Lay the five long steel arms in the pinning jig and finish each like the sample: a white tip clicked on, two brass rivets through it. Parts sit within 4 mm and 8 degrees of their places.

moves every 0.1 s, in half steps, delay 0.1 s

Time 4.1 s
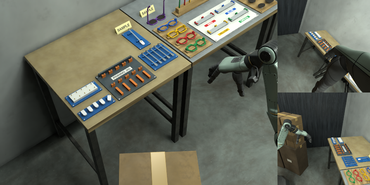C550 R575765478500600500419500558115t519487648i527625649m505626650r484626645e627777420

hold
Rm500498500
Ri497500500m500477498r500488501
Ri495500500m501448482r500451492
Ri493500499m502436455r502430465
Rm502454450r503441438
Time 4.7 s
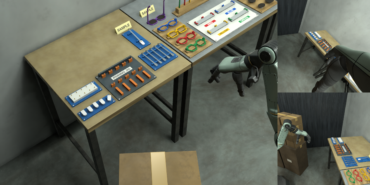C550 R575765478500600500419500558099t519487648i523624649m506585640r483592643e627777420

Rm502480465r504473445
Rr501494470
Rm500498492r500500491
Rm500500494
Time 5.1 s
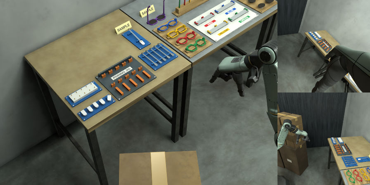C550 R575765478500600500419500558081t520487647i520621650m508553595r487548581e627777420

R500494500
R500482500e500482500
R500464500e500464500
R500452500e498456502
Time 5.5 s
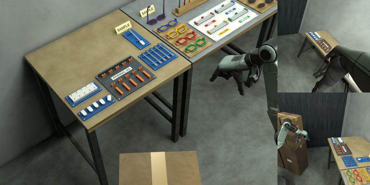C550 R575762478500600500419500558081t520487647i520621650m508553590r487549580e627775420

R500452500e498456506
R500456500e498458504
R500460500e500460500
R500466500e502462496
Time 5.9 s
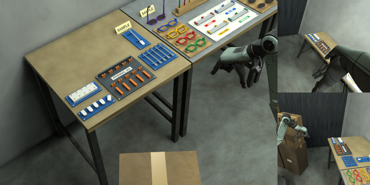C550 R575752478500600500419500558081t520487647i520621650m508553590r487549580e627766421

R500480500e504472490
hold
hold
hold
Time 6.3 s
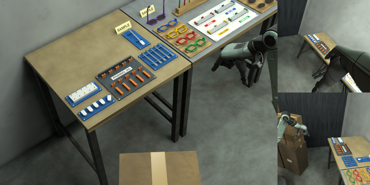C550 R575749478500600500419500558081t520487647i520621650m508553590r487549580e627760420

R500498500
hold
B500500498
B500500491
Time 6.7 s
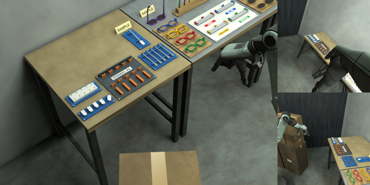C550 R575749478500600500419500558081t520487647i520621650m508553590r487549580e627760420

B500500480
B500500469
B500500461
B500500454
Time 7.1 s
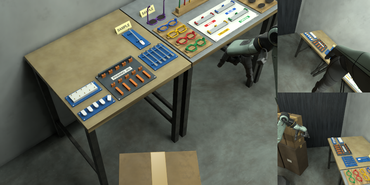C550 R583749485500600500423500564081t520487647i520621650m508553590r487549580e631760422

R502500500 B500500447
R502500500 B500500442
B500500439
B500500437
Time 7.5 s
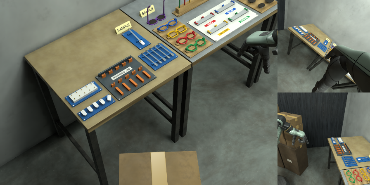C550 R605749497500600500435500576081t520487647i520621650m508553590r487549580e640760427

R502498500 B500500437
B500500439
R500500500 B500500444
B500500449
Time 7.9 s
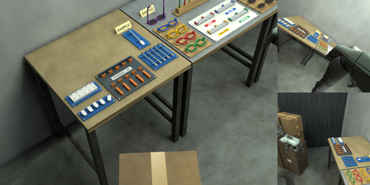C550 R632748507500600500450500587081t520487647i520621650m508553590r487549580e654760432

R498500500 B500500455
B500500463
B500500473
B500500483
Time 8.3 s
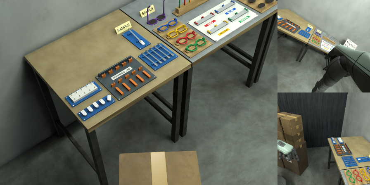C550 R649749510500600500461500592081t520487647i520621650m508553590r487549580e663760433

R496500500 B500500493
B503500500
B508500505
B515500509
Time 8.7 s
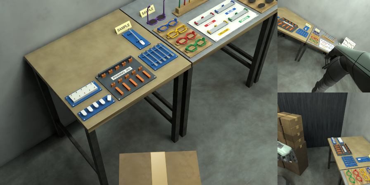C550 R653748511500600500464500593081t520487647i520621650m508553590r487549580e665760434

B521500513
R498502504 B527500516
B533501519
B538501522
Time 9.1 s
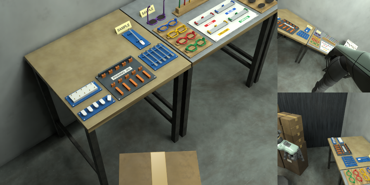C550 R643748520500600500460500592081t520487647i520621650m508553590r487549580e659760442

R496500502 B543501523
B548501525
R498502502 B552501528
B555502530
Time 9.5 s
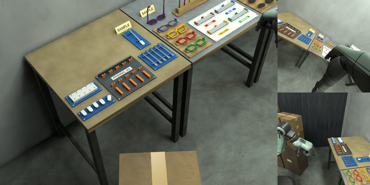C550 R623748536500600500453500588081t520487647i520621650m508553590r487549580e646760458

B558502532
B560502532
B562502533
B564502535
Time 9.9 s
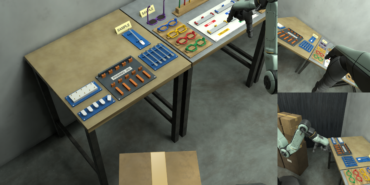C550 R595748554500600500444500583081t520487647i520621650m508553590r487549580e627760478

B565502535
B564502535
B563502535
B562502534
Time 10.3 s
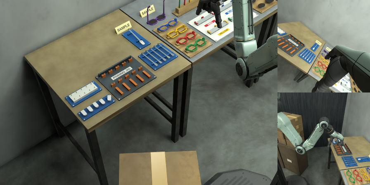C550 R563749571500600500435500576081t520487647i520621650m508553590r487549580e602760499

B560502533
B557502531
B554502530
B551502527
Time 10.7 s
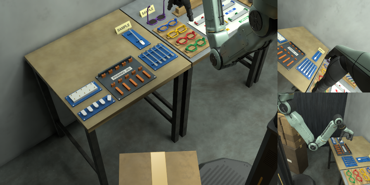C550 R535749582500600500429500570081t520487647i520621650m508553590r487549580e578760516

B547502524
B542501521
B536501519
B531501517
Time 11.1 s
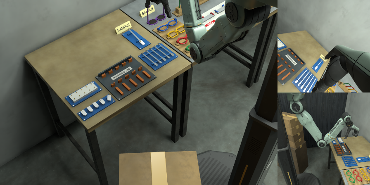C550 R507749590500600500423500564081t520487647i520621650m508553590r487549580e557760527

R504498498 B525501514
B520501509
B513501507
B507501504
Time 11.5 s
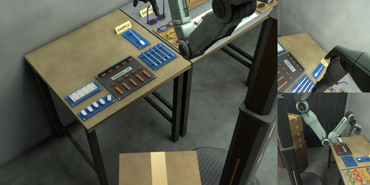C550 R494749593500600500421500561081t520487647i520621650m508553590r487549580e546760533

hold
hold
hold
hold
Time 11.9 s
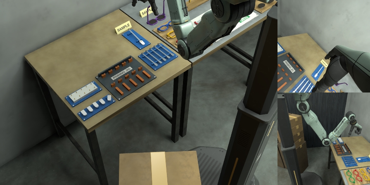C550 R494748593500600500420500561081t520487647i520621650m508553590r487549580e544760534

hold
hold
hold
hold
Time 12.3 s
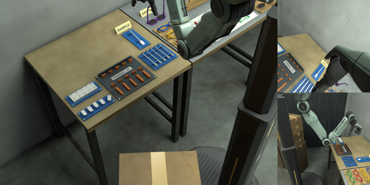C550 R493749593500600500420500560081t520487647i520621650m508553590r487549580e544760533

R500514500500494500500t500503501i500497500 B500500500
R500532500500486500500t500507501i500494500
R502552500500476498500t500510501i500492500
R502568500500468498500t500510500i500494499
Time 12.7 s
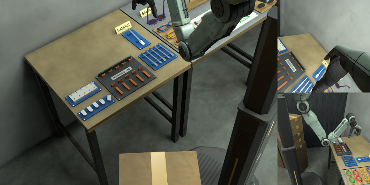C550 R493753593500600500416500554073t520492649i520614651m508553590r487549580e545761532

R502576498500464498500t500510500i500493499
R502578498500464498500t500510500i500492500
R502578498500466498500t500511500i500490496
R502578498500464500500t500510496i500489490
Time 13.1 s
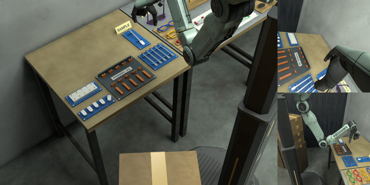C550 R494770593503600500405502530055t520505649i520605650m508553590r487549580e550764527

R502578498500464500500t500511489i501490485
R504576500500464498500t501510484i502491485
R502578498500464498500t502507485i502491490
R502578498500464498500t502507490i502491496
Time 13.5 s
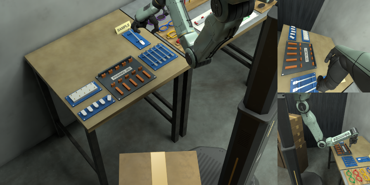C550 R494788593504600501400504502033t521520636i522590633m508553590r487549580e552766525

R502578498500464498500t501508495i501491499
R502576500502466498500t500510498i501490500
R502576498502466498500t500508500i501490500
R502576498500464498500t500506500i500495500
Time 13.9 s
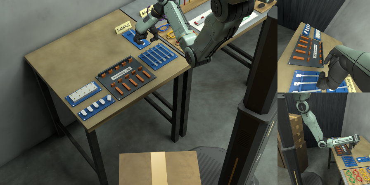C550 R495805592505600502403505475017t522530629i523578631m508553590r487549580e552765526

R502576498500464498500t500507500i500496500
R502572498500466498500t500508500i500498500
R500556500500474498500t501498499i501496499m500500499r500500499
R500538500502482500500t501505496i502490495m500500497r500500497
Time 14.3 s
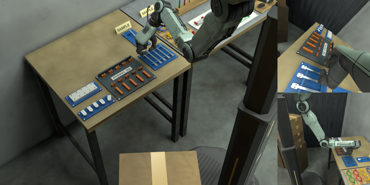C550 R495820592506600503412506453007t522537629i524573631m508553590r487549580e550763530

R502516500t500499500i500499500m500499500r500499500
R502504498t499502501i499503501m500500501r500500501
R500500498500500500500t499501502
R500500500t501506498i501495498m500500499r500501499
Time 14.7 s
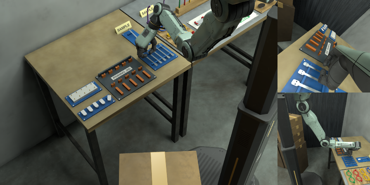C550 R495825592505600504416507446004t522538628i524571630m508552589r487548579e549762532

Rt500502500i500501500m500500501r500500501
Rm500500501r500500501
Rm500500501r500500501
R502504500
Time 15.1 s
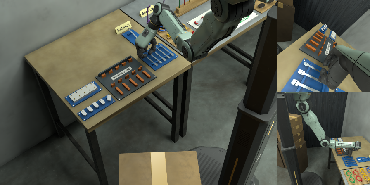C550 R495825592505600504416507446001t522541628i524571630m508552590r487549580e549762532

R504514500
R506524500
R506532500
R506532500
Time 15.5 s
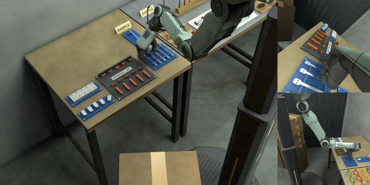C550 R496829592505600504416507446003t522541629i524572630m508552590r487549580e549762532

R502524500
R500512500
R500504498
hold
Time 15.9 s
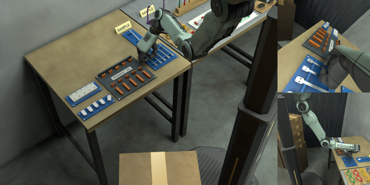C550 R497833592505600504416507446003t522541629i524572630m508552590r487549580e549762533

Rt500504500i500497501
Rt500506500i500496501
Ri500495500
Rt500504500i501494500
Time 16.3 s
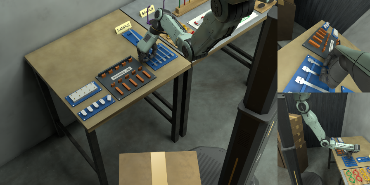C550 R497833592505600504416507446000t522545629i524570631m508552590r487549580e549762532

Rt500503500i501495500
Rt500499499i500499499
Rt500501498i500498498m500500498r500500498
Rt501502498m500499496r500500496
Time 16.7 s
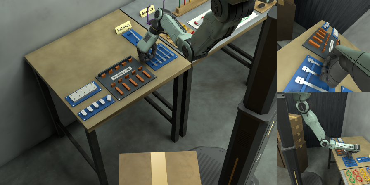C550 R497833592505600504416507446000t522546629i525567631m508552590r487549580e549762532

Rt501503499i501497499
Rm500500496r500500496
Rm500500496r500500497
Rm500500496r500500497
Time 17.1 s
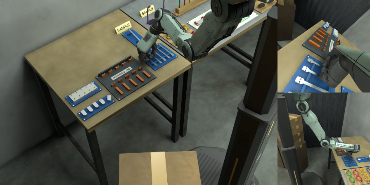C550 R497833592505600504416507446000t522547628i525565630m508552585r487549575e549762532

Rt501503499m500500496r500500497
R500494500m500500497r500501497
R498480500
R488470492i500497499m500501498r500501498
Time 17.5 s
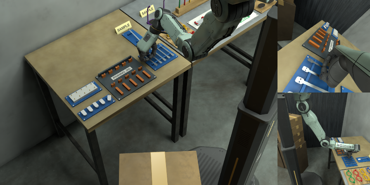C550 R497832592505600504416507446000t523547628i525565630m508552580r487549571e549762532

R471468477
R449474462
R430488448
R420498439
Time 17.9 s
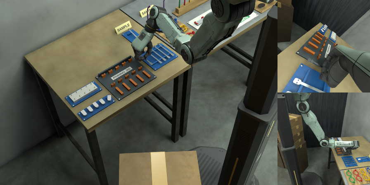C550 R488826586505600504416507446000t522547628i525565631m508553579r487550570e548763529

R416500437
R416500439
R416500437
R416500437
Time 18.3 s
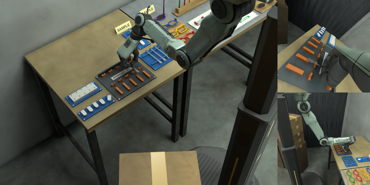C550 R470826572506600504416507446000t522547628i525565631m508553579r487550570e542764523

R416500437
R418500439500502502500
R420500441
R436504452
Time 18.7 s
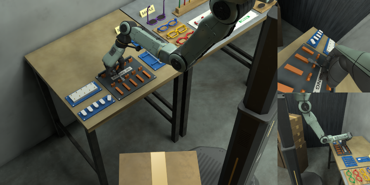C550 R452826558506600504416508446000t522547628i525565631m508553579r487550570e535764519

R459508469
R478508485
hold
R498500500
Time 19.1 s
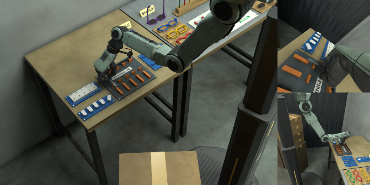C550 R444828552506600504416507446000t522547628i525565631m508553578r487550570e530762517

hold
hold
R500508500500494500500
R500516500500492500500
R500518500500494500500
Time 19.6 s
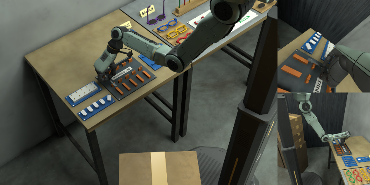C550 R443828552506600504417507445000t522547628i525565631m508553578r487550570e530762518

R500516500t500502500i500498499m500501499r500501499
R500512500t500501500i500499500m500501500r500501500
Rt500501500i500501501m500500501r500499500
Rt500499500m500499501r500499501
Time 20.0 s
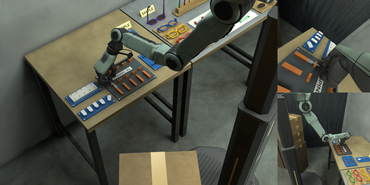C550 R443831552505600504418507443000t522547628i525565630m508553578r487551569e529761518

Ri500502501
Rt500499500
Rt500497501i499504500
Rt501494500i499507499m500500503r500499503
